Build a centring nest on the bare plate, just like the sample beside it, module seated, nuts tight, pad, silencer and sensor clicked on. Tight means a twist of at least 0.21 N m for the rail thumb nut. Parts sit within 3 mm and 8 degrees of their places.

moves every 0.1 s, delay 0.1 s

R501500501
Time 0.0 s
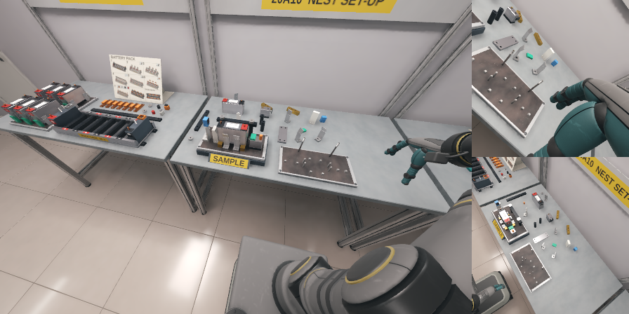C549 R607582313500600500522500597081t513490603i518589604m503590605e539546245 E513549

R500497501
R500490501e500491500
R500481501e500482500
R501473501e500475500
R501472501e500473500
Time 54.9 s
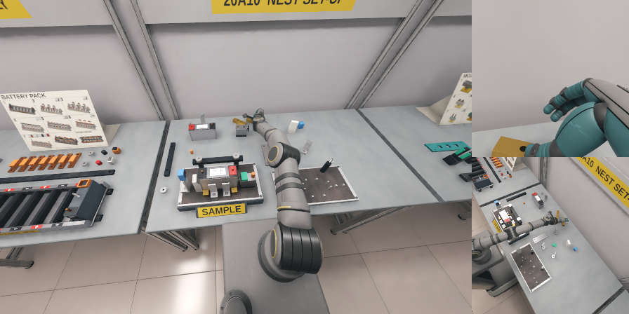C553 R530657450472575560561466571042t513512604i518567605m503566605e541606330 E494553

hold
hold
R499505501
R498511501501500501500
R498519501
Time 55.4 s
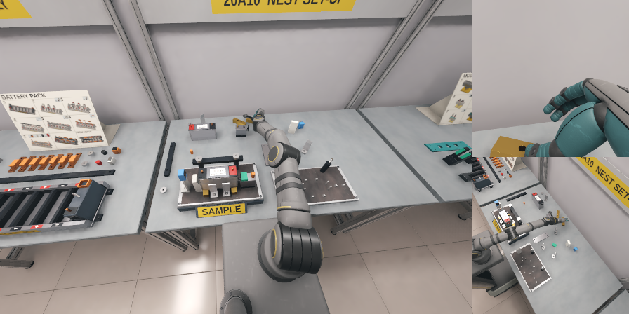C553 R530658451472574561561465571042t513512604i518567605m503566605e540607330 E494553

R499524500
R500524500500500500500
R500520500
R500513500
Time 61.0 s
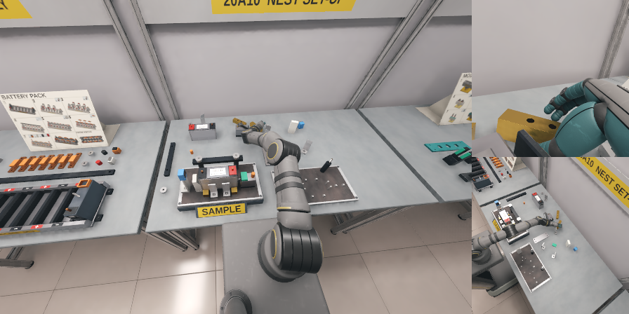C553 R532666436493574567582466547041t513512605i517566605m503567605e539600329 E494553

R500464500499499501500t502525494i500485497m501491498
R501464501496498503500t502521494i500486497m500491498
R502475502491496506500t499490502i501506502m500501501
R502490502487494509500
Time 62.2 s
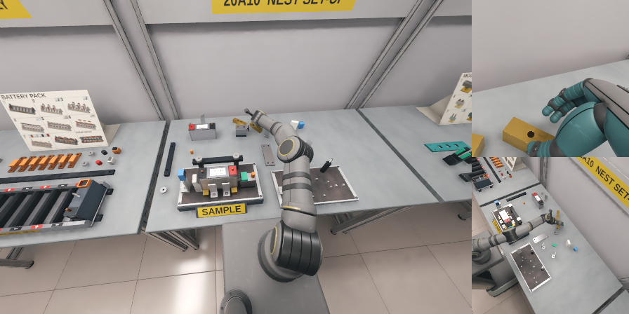C553 R532660437469587539577499564035t512515604i518563606m504564605e547598328 E494553

hold
hold
hold
R501506500499500500500
R502513500
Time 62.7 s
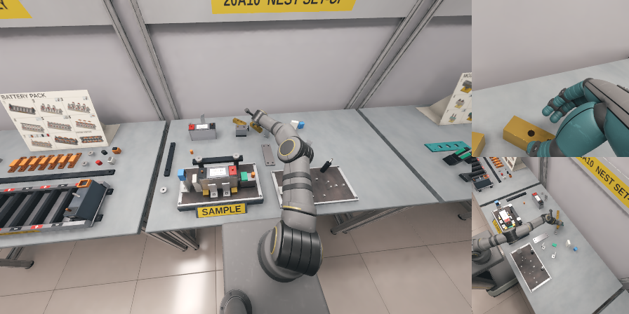C553 R532660437468587538577500564035t512515604i518563606m504564605e548598328 E494553

R501519500
R501519500
R500514500
hold
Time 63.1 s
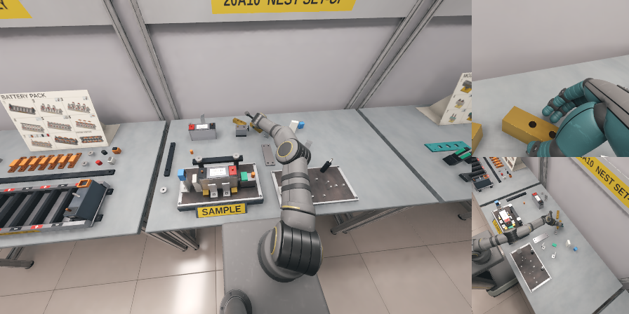C553 R532666437468587538577500564035t512515604i518563606m504564605e547601328 E494553

hold
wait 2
Rt500505500i500493499m500495500
hold
Ri500494500
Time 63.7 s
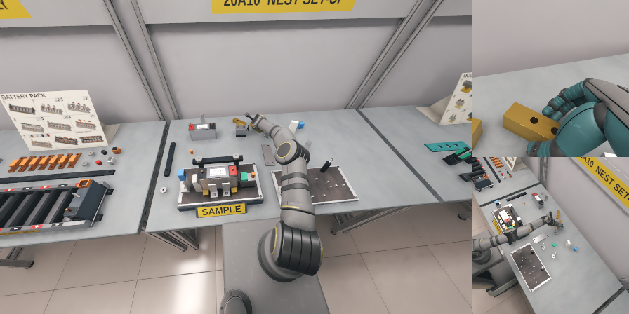C553 R532667437468587538577500564031t513517604i518560605m504562605e547602329 E494553

Rt500504500i500496500m500495500
Rt500503500i500498500m500495500
Rt500504500i500501500
Rt500504500m499500500
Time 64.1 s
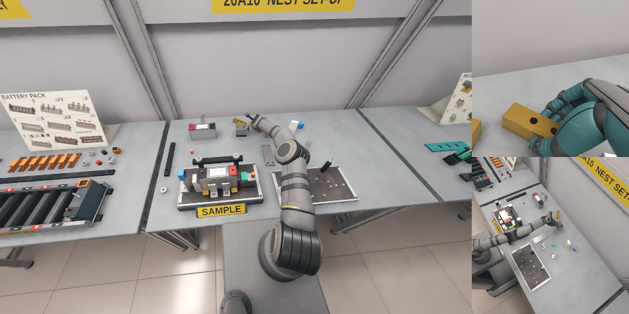C553 R532667437468587538577500564022t513522605i518557605m504556605e547602329 E494553

Rt501507498i499494498m500498499
Rt502516495i499487497m500494498
Rt502522492i499483495m501491497
R501495500
R501489500t502522492i499484495m500491497
R501478500t502523492
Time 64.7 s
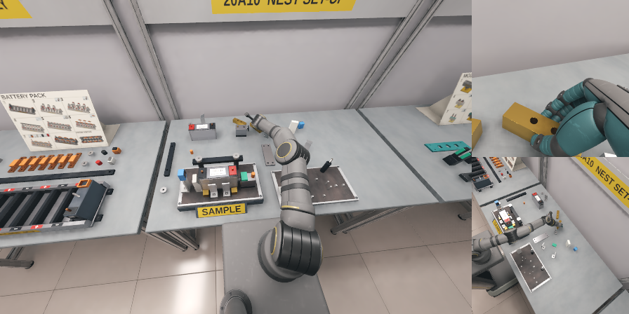C553 R532666437468587538577500564019t512524604i518554605m504555605e547602328 E494553

R501467499
R500459499
R500455499501500501500
R501458499
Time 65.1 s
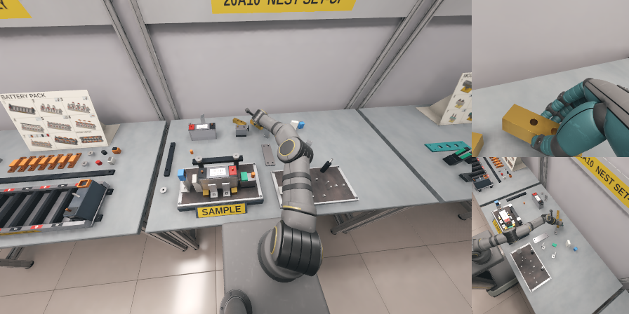C553 R532656437468587538577500564019t511523604i517554605m503555605e548595327 E494553

R501464499
R501474499
hold
hold
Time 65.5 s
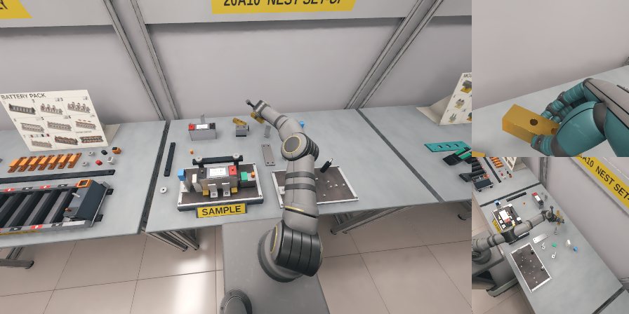C553 R532646437468586539577500564019t511523604i517554605m503555605e549591326 E494553

hold
hold
B500501500
B498508500
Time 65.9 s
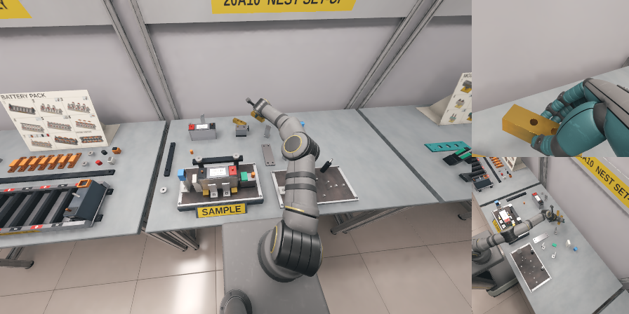C553 R532645437468586539577500564019t511523604i517554605m503555605e549591326 E494553

B494522500
B489537499
B486548499
B485552499
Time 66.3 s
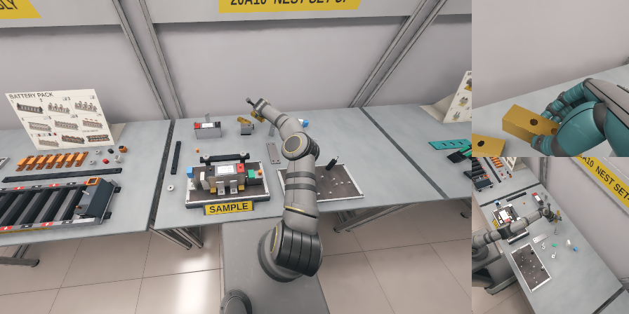C553 R532645437467586538577500564019t511524604i517554605m503555605e549591326 E494553

B485552500
B486546500
B490536499
B494521499
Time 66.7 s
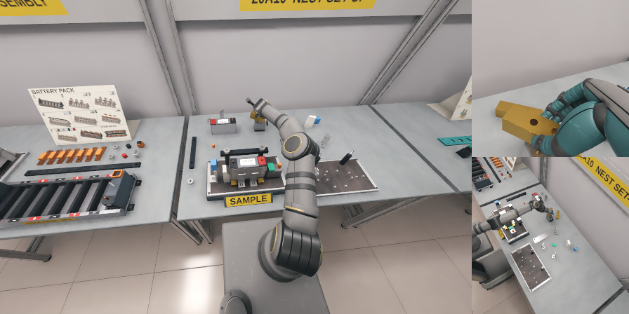C553 R533645437468586539577500564019t511523604i517554605m503555605e550591326 E494553

hold
Rt504523491
hold
hold
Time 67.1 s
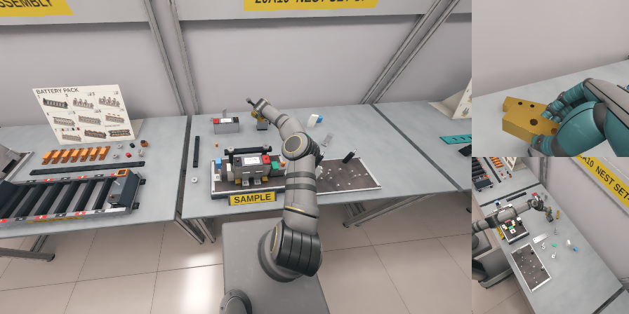C553 R532645437467586539577500564018t512524604i517554606m503555605e549591326 E494553

hold
hold
hold
R507495492500501500500
R514491483500503500500
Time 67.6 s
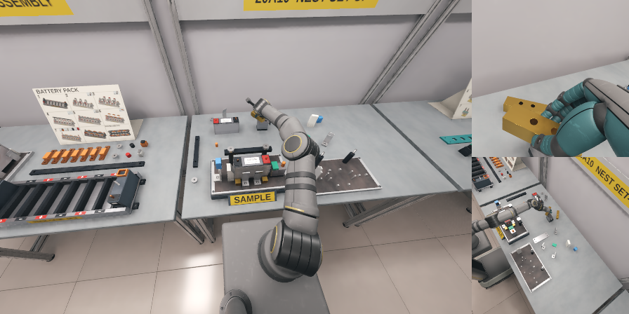C553 R532645437468586539577500564018t512524604i517554606m503555605e549591325 E494553

R524489471500505500500
R532489461500507500500
R538490453500508500500
R543490448499509500500
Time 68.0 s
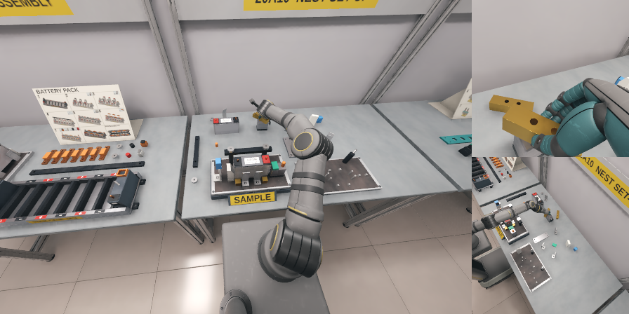C553 R540642428470586541580500559018t512524604i517554606m503555605e557578318 E494553

R545490445499510500500
R545490444499510500500
R545491444499510500500
R545491444499510500500
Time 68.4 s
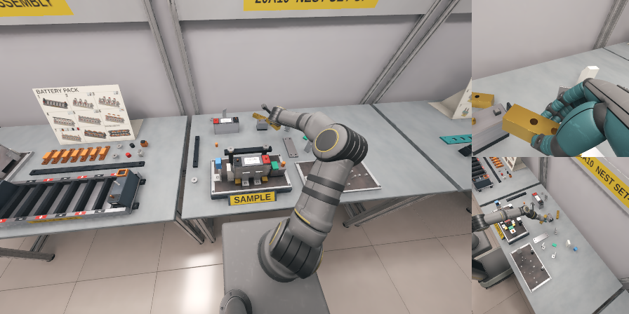C553 R555639411474586544586500550018t512524604i517554606m503555605e561564304 E494553

R546491444499510500500
R546491444499510500500
R545491445499510500500
R545491445499510500500
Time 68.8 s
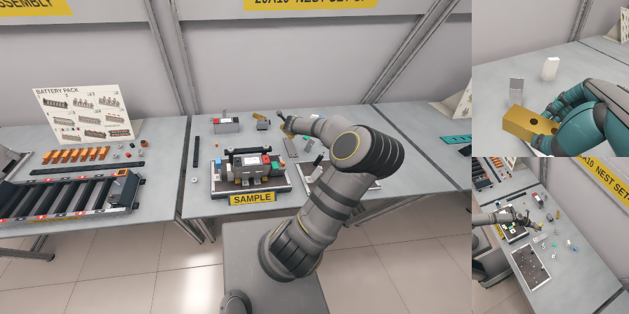C553 R570637393479586546591500540018t512524604i517554606m503555605e559554291 E494553

R545490445499510500500
R545490445499510500500
R545490445500510500500
R545491445500510500500
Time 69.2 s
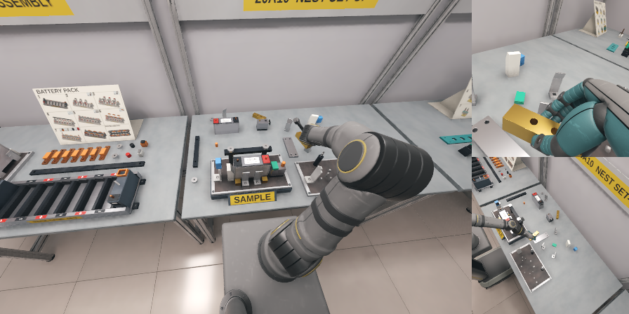C553 R585634375485586548595500530018t512524604i517554606m503555605e552548279 E494553

R545492445500510500500
R544494447499510500500
R540504452499509499500
R536517458499508499500
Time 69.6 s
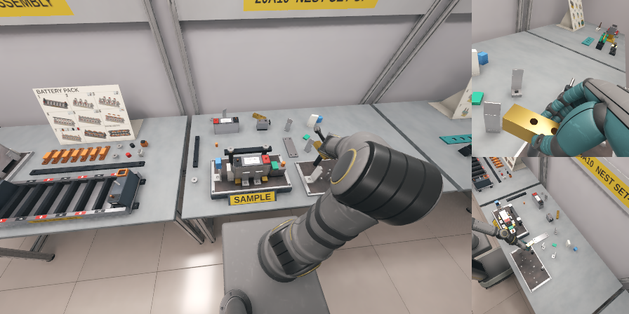C553 R600632357490586549598501519018t512524604i517554606m503555605e546546273 E494553

R528533466499507500500e526505498
R521545474500505500500e543510499
R514545482501503500500
R509538489
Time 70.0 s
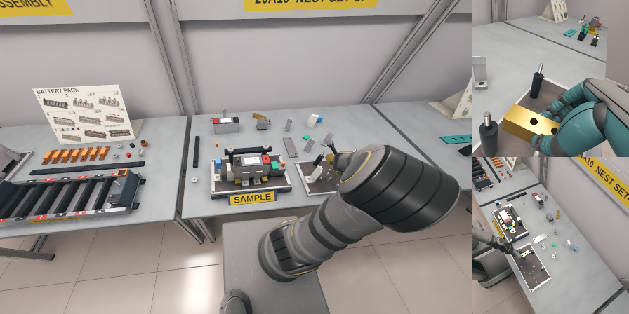C553 R609643346494587549599500511018t512524604i517554606m503555605e557548273 E494553

R504525495501501500500
R502513497
hold
hold
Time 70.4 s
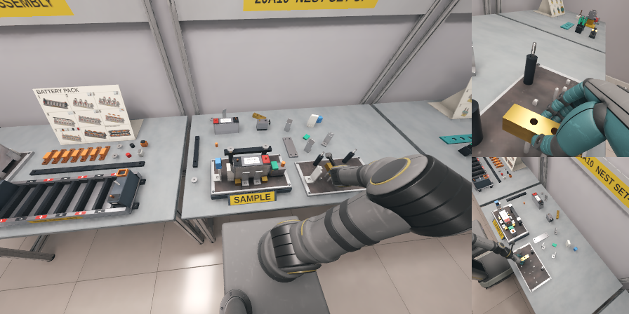C553 R611651344494586550599500510018t512524604i517554606m503555605e564551272 E494553

R500499500
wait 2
R499500501501501499500
R499503501
R499506501501501499500
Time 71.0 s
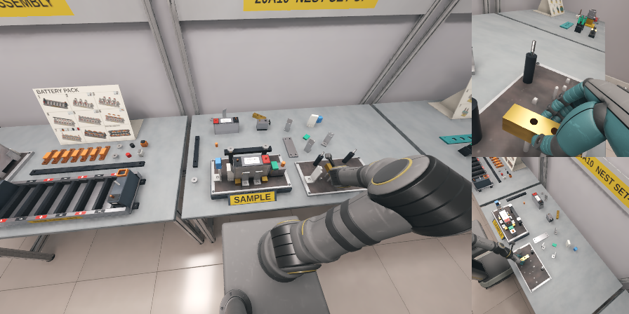C553 R611652344495586550600500510018t512524604i517554606m503555605e565551273 E494553

R499508500501501499500
R499508500
R499508500
R500510500
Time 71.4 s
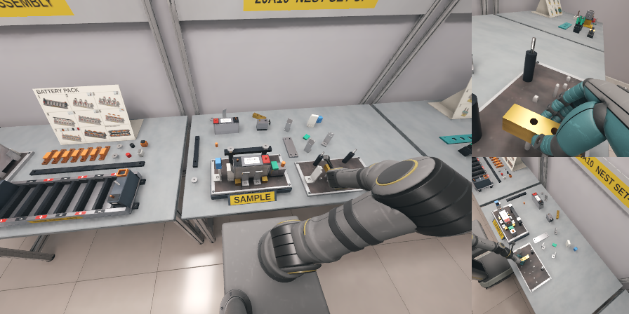C553 R611655344497586551600499509018t512524604i517554606m503555605e568553273 E494553

R500513500t503522492i500484494
R500516500
R499517500
R500514500
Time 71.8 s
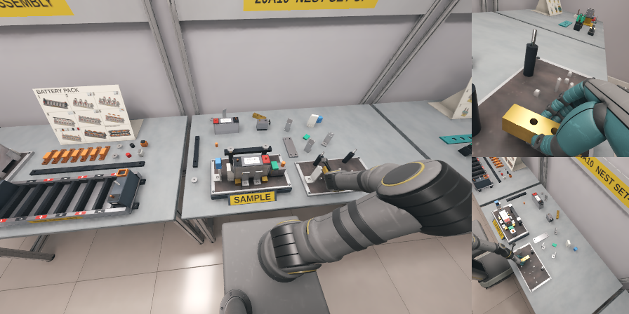C553 R611659344497586551600499509018t512524604i518554606m503555605e573557274 E494553

R500510500
hold
hold
hold
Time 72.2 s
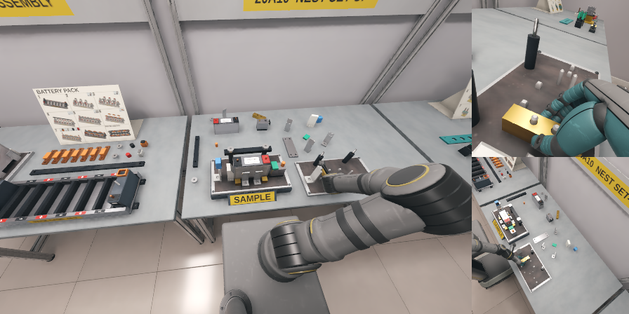C553 R611663344497586551600498509018t512524604i518554606m503555605e576559274 E494553

hold
R500501501t501512497i500492498m500495498
Rt499500500i499500500m500499500
Rt500499500i500501500m500501500
Rt500499500i500502500m500502500
Rt500499500i500502500m500503500
Rt500498500i500503500m500503500
Rt501492500i500508500m500507500
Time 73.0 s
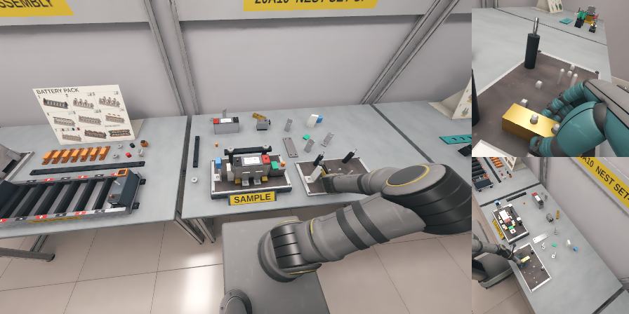C553 R611663344497586551600499509024t512521604i518557606m503558605e576559275 E494553

Rt501493500
hold
Rt500498500
hold
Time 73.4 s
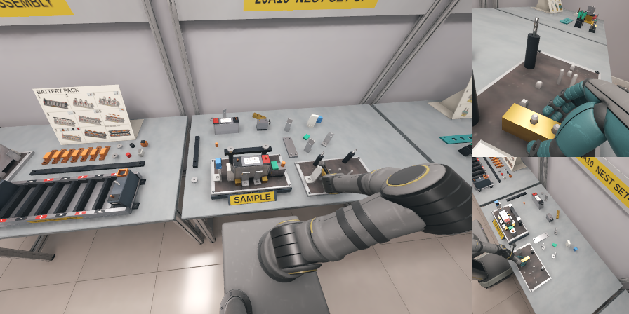C553 R611663344497586551600499509036t513516604i518565606m503564605e576559275 E494553

Rt500498500i500500499
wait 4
Rt500497501
R499500501
hold
hold
R498491501i500499501m500499500
R499481501t500497500
R499473501
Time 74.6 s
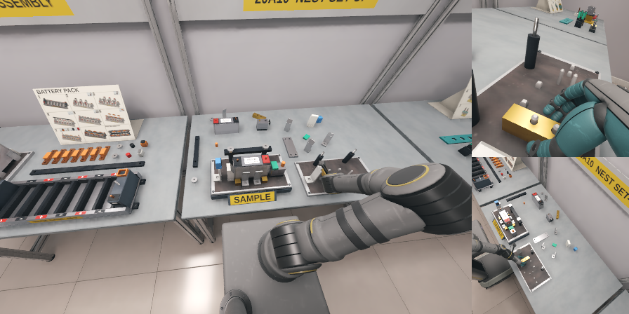C553 R610662344497586551600499509037t513514605i518564605m503564605e574557274 E494553

R500472501t500501500
R500480500
R500489500
hold
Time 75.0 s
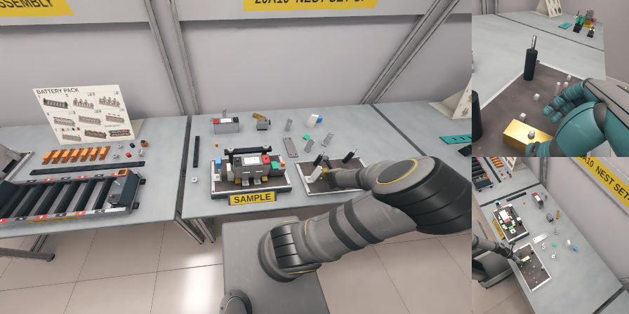C553 R611654344497586551600498509037t513514605i518564606m503563605e566552273 E494553

hold
hold
B500499500
B504491500
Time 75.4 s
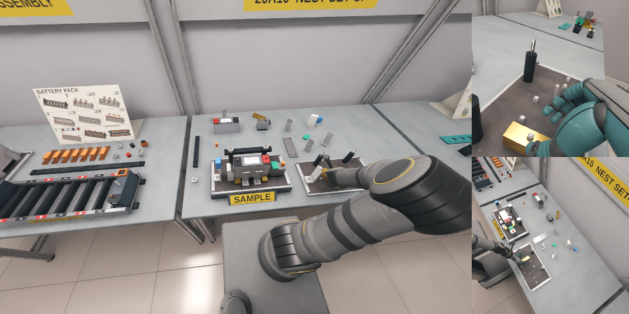C553 R610653344497586551600499509036t513515605i518564606m503563605e566552273 E494553

B510477500
B516464500
B518457501
B518457501
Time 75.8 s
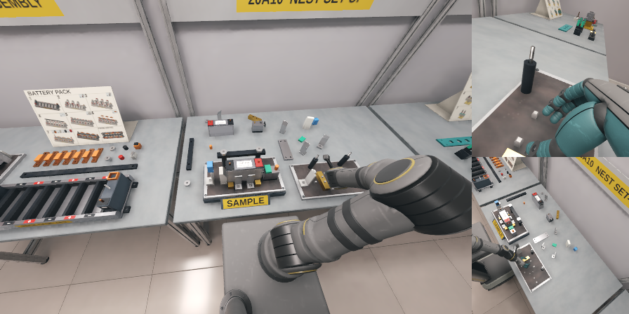C553 R611653344497586551600499509036t513515605i518564606m503563605e566552273 E494553

B515464500
B510478500
hold
hold
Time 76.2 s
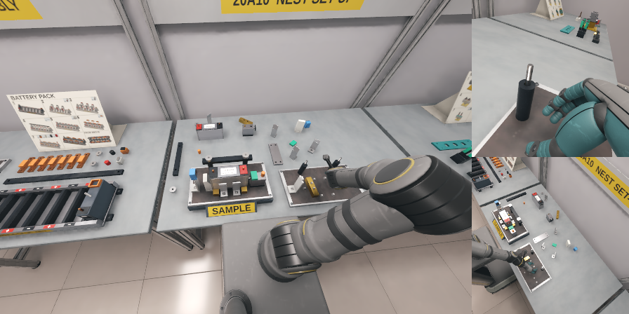C553 R610654344496586551600499509036t513515605i518564606m503563605e565552273 E494553

hold
hold
hold
hold
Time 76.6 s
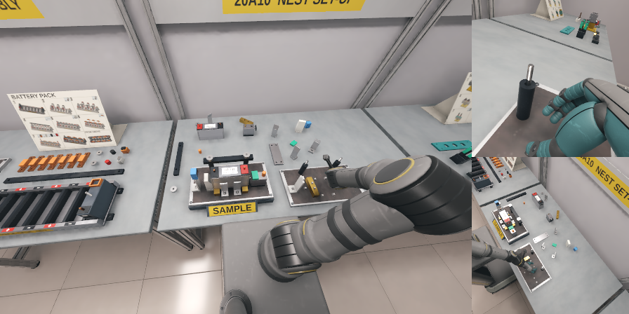C553 R610653344497586551600499509036t513515605i518564606m503563605e566552273 E494553

hold
R494496507500498500500
R487493515501497500500
R478489527501494500500
R471487535502492499500
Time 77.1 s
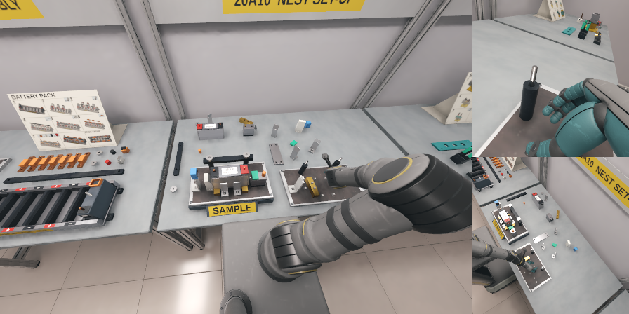C553 R608652347496585552599498511036t513515605i518564606m503563605e564551275 E494553

R464485542502490499500
R460484547503489499500
R458484550503488500500
R457485550503488500500
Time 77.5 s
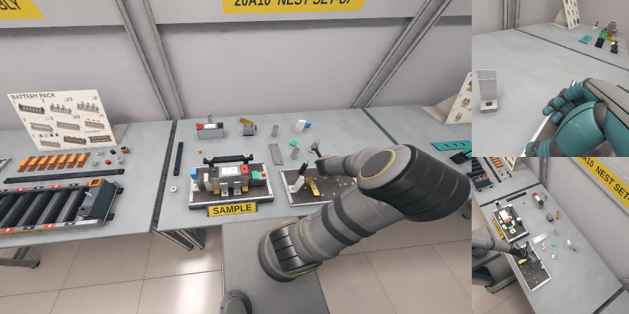C553 R596647360491584553598497522036t513515605i518564606m503563605e561551279 E494553

R457488551503488500500e502506518
R457492551503488500500e507509521
R457495552503488500500e510513524
R457497552503488500500e509515527
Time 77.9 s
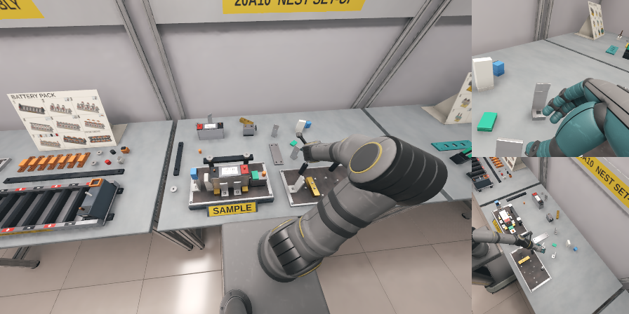C553 R582644377484583554594496535036t513515605i518564606m503563605e562553286 E494553

R456498551503488500500e508517529
R456499551503488501500e506519531
R457499551503488501500e504521532
R457499552503488501500e501522533
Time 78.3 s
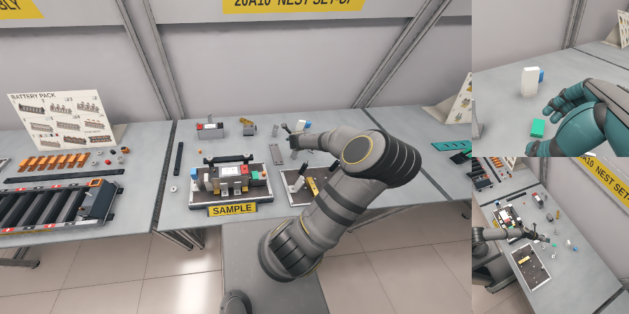C553 R567643394476581553588495547036t513515605i518564606m503563605e564559296 E494553

R457499552503488501500e498524533
R457500551503488501500e495526534
R457501551503488501500e493528534
R457503551503488501500e490531535
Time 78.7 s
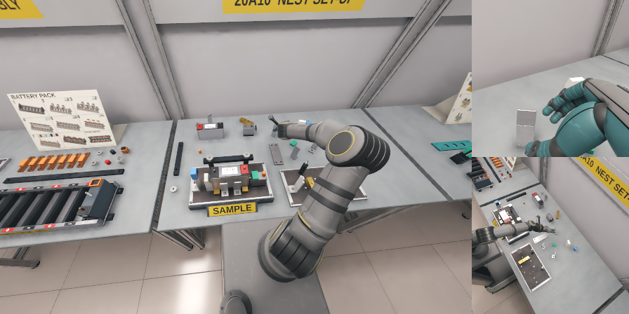C553 R553643411468579552581495558036t513515605i518564606m503563605e563567307 E494553

R458508551503489501500e487536536
R459513550503489501500e484541537
R460518550503489501500
R460521549503489501500
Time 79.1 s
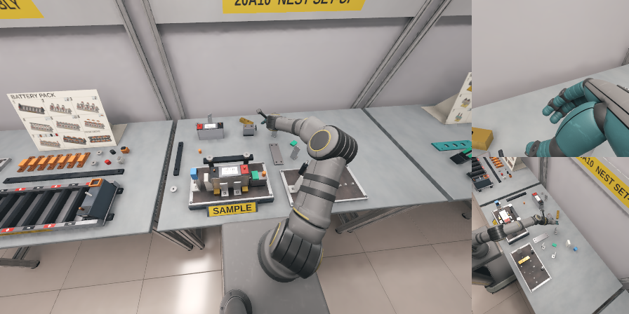C553 R538646427460578549573494568036t513515605i518564606m503563605e558580319 E494553

R463524546503489501500
R467526541503491501500
R474526533503493501500
R482523524502495500500
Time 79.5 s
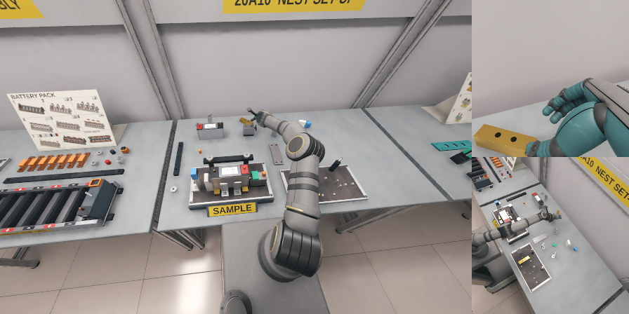C553 R525654442454576545564493576036t513515605i518564606m503563605e549598328 E494553

R491516514502497500500
R497508507
hold
hold
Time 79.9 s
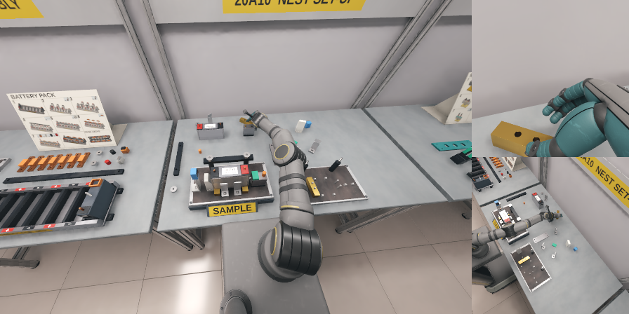C553 R522659446452575545561492579036t513515605i518564606m503563605e545607329 E494553

hold
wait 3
R502499500
hold
hold
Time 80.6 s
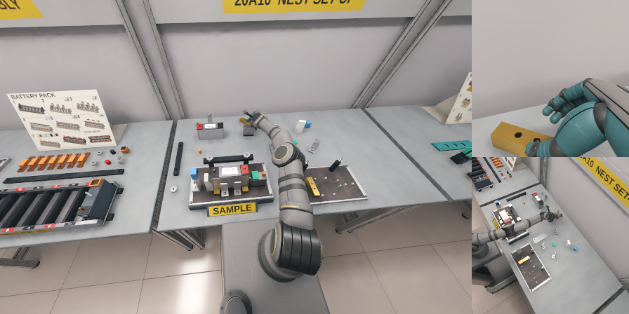C553 R522659447452575545561492579036t513515605i518564606m503563605e545607329 E494553

hold
hold
R500504499
R499509500
R499515500
